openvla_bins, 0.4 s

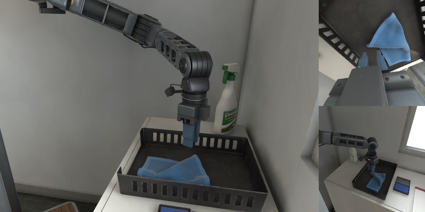R 94 101 670, -1 94 35, -55 29 -78, 27. Camera 410, 2 -93 -36

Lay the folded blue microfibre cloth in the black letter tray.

134 138 132 111 101 127 66
